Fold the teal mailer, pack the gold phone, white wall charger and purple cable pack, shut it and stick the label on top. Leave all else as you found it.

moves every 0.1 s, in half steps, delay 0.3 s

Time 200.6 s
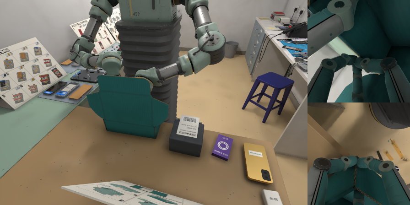C538 R450634415499600496600501505004t500488642i503502642m486507644e398582463 L441621390423564505560574470000t500500638i505493643m495493644e551557399

Rt501504498 Li473521472
Rt501504498 Li473520472
Rt501504498 Lm526520473
Rt501504498
Rt501504498 Li473520472
Rt501504498
Rt501504498
Rt501504498 Li473519472
Rt501504498
Rt501504498 Lm526521472
Rt501504498m512499495 Li472519473
Rt501504498
Rt501504498
Rt501504498
Rt501504498 Lt500487489
Rt501504498 Li473520472
Rt501504498
Rt501504498 Lm526522472
Rt501504498 Li473520472
Rt501504498 Li474521472
Rt501504498
Rt501504498
Rt501504498 Li473520472
Rt501504498 Li473520473m526521473
Rt501504498
Rt501504498
Rt501504499 Li473519473
Rt501503499
Rt501503498m513500495
Rt501504498 Lm526521472
Rt501504498
Rt501503498
Rt501503498 Li473520473
Rt501503498
Rt501503499 Lm526522472
Rt501503499
Rt501503499
Rt501503498m513499494
Rt501503498i487498493
Rt501503498 Li473519473
Rt501503499
Rt501503498
Rt501503498
Rt501503498m513500494 Li472519473
Rt501503499
Rt501503499
Rt501503499 Li473519473
Rt501503498 Li473520473
Rt501503498
Rt501503498m514500494
Rt501503499
Rt501503499
Rt501503499
Rt501503498 Li473519473
Rt501503498
Rt501503498
Rt501503499
Rt501503499
Rt501503499 Li473520473
Rt501503498
Rt501503498
Rt501503499
Rt501503499
Rt501503499 Li473519473
Rt501503498
Rt501503498
Rt501503499
Rt501502499 Lm526523472
Rt501503499
Rt501503499 Lm526522472
Rt501503499
Rt501503498 Lm526521472
Rt501503498m514499494 Lm526521473
Rt501502498 Li472519473
Rt501502499
Rt501503499
Rt501503499 Li473519473m526521472
Rt501503499 Li473520473
Lm526522472
hold
Rt501503498
Rt501503498
Lm526521473
Rt501502499 Li473519473
Rt501502499
Rt501503499
Rt501503499
Rt501503499 Li472519473
hold
Rt501503498
Rt501503498 Li473519473m526521472
Rt501503498 Li473520473
Rt501502499 Lm526522472
Rt501502499
Rt501503499
Rt501503499
Lm526521473
Rt501503498 Li473519473
Rt501503498
hold
Rt501502499
Rt501502499
Rt501503499 Li473520473
Rt501503499
Rt501503498 Lm526521472
Rt501503498
Rt501502498
Rt501502499 Li473519473m526522472
Rt501503499
Rt501503499
Rt501503499i488498493
Rt501503498 Li472519473
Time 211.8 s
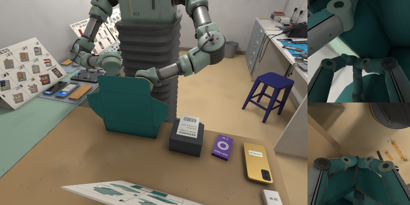C538 R450633415499600496600501504005t500488643i502503642m487508644e398582463 L441621390423564505560574470000t500500637i504493643m494494643e550557399

Rt501503498
Rt501502498m515499493
Rt501502499
Rt501502499 Li473519473
Rt501503499
Rt501503499 Li473520473
Rt501503499
Rt501502499 Li473519473
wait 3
Rt501503498
Rt501503498 Li472519473
Rt501502499
Rt501502499
Rt501502499 Li473519473
Rt501503499
Rt501502499 Li473520473
Rt501502499
Rt501502499
Rt501503499
Rt501503499
Li473519473m526521473
Rt501502498
Rt501502498i487499493
hold
Rt501502499
Rt501502499 Li473520473
Rt501502499
hold
hold
Ri488498493 Lm526522472
Rt501502499 Li473519473
Rt501502499
Rt501502499
Rt501502499
Rt501502499 Li472519473
Rt501502499
Rt501502499 Li473519473
Rt501502499
Rt501502499 Li473520473
Rt501502499
Rt501502499
Rt501502499
Rt501502499 Li473519473
Rt501502499
Rt501502499
Rt501502499
Rt501502499 Li472519473
Rt501502499
Rt501502499
Rt501502499 Li473519473
Rt501502499 Li473520473
Rt501502499
Rt501502499
Rt501502499
Rt501502499 Li473519473
Rt501502499
Rt501502499
hold
Li472519473
hold
hold
Li473519473
hold
L503516507i473520473
L503504507
L505486507
L517460507t500487490i475518476m524521475
Ri488499494 L536434504500500500500t500491494i480514484m519516483
L565422499497502495500t500517506i509497506m490498505
Ri488498493 L592426497495504491500
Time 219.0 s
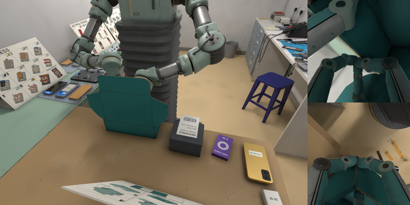C538 R450634415499600496600501504005t500488642i502503642m487508644e398582463 L441620390424565505560574470000t500501638i504494643m494495643e551556399

L615444493491508482500t500515505i506496505m492497504e584422496
L627462491486512473500t500508502i500500501m498498501
R499498496 L632472488485516469500t500505501i496502499m502500500
R494500485 L632476488486518465500t500508501i495503499m503500500
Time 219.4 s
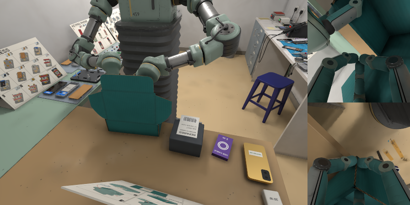C538 R450634415499600496600501505005t500488642i502503643m487509644e398582463 L452608390426567505562571468009t500514642i509494647m488496646e562547397

R491498472500502500500m514497493 L634476486486520465500i496503499m503501500
R486498461500504500500 L635478484486522463500t500506501m504501500
R482498450500506500500 L635480484484526461500t500505501i498502500m504502500
R479498444t501502499 L632480486483534457500i498501500m504502500
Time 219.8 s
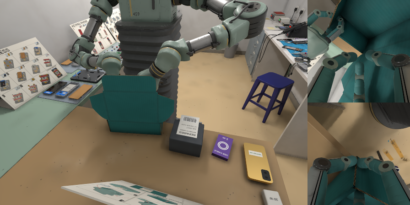C538 R450634414499600496600501505005t500488642i502503642m488509644e398582462 L477602387440580504571556456017t500524645i508494648m487494647e578532398

R481498444498504500500t501502499i488499493 L632482486482542450500t500503500i498501499m505502499e526448513
R481498446498504500500 L630484486483550446500t500497499i493504496m506503496e515448509
R483498455500504500500i488500494m512495494 L620486486487550447500t500484494i479512484m520511485
R486498465500504500500t500504499i492494494m509491494 L606488488492546454500t500473489i469517471m530516473
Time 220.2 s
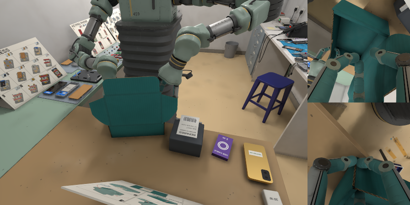C538 R447634405499600497600501502004t500488642i502502642m488510643e400580458 L504599384461592502573532440016t500531646i506496648m491496647e590522403

R491498480 L568490491495530469500t500475488i467516467m533515469
L531494497499514484500t500486493i470511472m531510473
Rt500504499i493497496m508493496 Lt500494497i476508481m524507482
Rt500502500i495499498m505495498 Lt500501500i484504488m517503489
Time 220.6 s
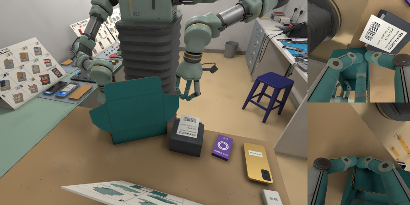C538 R444634395499600497600501499003t500488642i502501642m489510643e403577454 L528597381493600500556504417004t500517641i503505644m493504643e594514406

Lt500506503i491500495m509499496
Lt500512505i500495501m501494501
Rt500504498i494498497m507495496 Li500495501m500494501
Lt500496498i487503491m513503491
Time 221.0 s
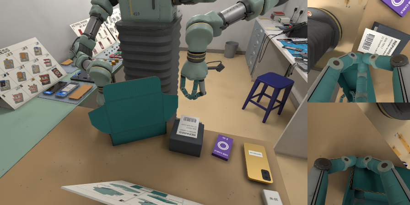C538 R444634394499600497600501499003t500487643i502499642m489508643e403577453 L532596380500600500551500414004t500516641i504505644m493505643e594513406

Ri493498497 Lt500480490i475512476m525512477
Rt500506498i492497496m509493496 Lt500475486i470515468m530515470
Ri491497495m510493495 Lt500484491i472511472m528511474
Rt500507496i490496493m511492493 Lt500490495i478508480m522507482
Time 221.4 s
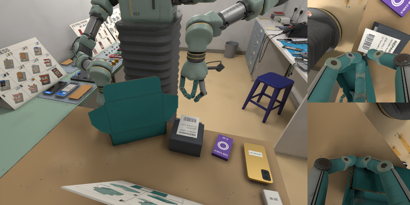C538 R444634394499600497600501499003t500487644i502499642m489508644e403577454 L532596380500600500551500414009t500525645i505501644m493500644e593513406

Rt500508496i489496493m512492493 Lt500497498i485505488m515504489
Lt500503501i492501495m508500496
Lt500509503i499497500m501496501
Lt500511504i503494503m497494503
Lt500504502i497498499m503498500
Lt500487495i483507487m516507488
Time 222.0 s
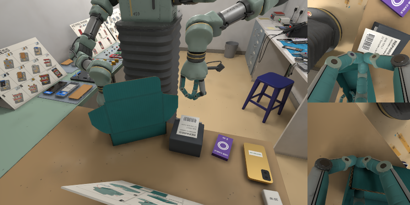C538 R444634394499600497600501499002t500488644i501499642m489508644e403577454 L532596380500600500551500414006t500518641i504506641m494505641e593513406

Lt500475487i473514472m527514473
Lt500479489i474513473
Lt500485492i475510476m525510477
Lt500491495i480507484m519506485
